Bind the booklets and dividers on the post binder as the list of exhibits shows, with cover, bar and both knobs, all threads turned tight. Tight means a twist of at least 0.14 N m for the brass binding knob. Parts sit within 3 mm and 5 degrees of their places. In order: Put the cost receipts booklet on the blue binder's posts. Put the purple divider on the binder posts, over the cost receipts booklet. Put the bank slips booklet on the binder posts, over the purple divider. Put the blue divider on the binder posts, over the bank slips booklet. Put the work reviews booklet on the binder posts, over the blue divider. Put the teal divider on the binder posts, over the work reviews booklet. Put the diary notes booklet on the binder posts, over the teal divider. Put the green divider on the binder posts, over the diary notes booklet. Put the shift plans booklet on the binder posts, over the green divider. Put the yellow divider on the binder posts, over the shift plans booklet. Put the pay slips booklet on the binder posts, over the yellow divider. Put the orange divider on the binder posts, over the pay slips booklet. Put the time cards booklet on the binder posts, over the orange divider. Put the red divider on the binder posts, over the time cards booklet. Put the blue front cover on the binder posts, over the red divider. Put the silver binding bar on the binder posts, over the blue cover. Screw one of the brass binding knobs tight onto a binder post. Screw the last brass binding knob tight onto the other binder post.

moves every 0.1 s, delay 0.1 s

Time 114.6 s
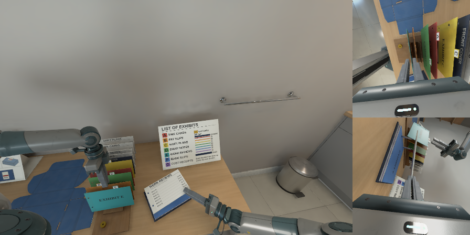C536 R511686344415506553489401494003e616622273 L416665339504598479483521596012e352566303

R500511499501500499500 L501524493
R500515498502500497500 L501524493
R499518497503500495500 L501523493
R498518497504500494500 L501520494
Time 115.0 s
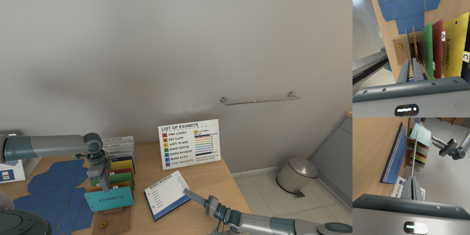C536 R511692344415507553486401492003e613624273 L416675337503598479483521596012e354570304

R498515498504500494500 L501518494
R499509499 L501511496
R500503499501500498500
hold
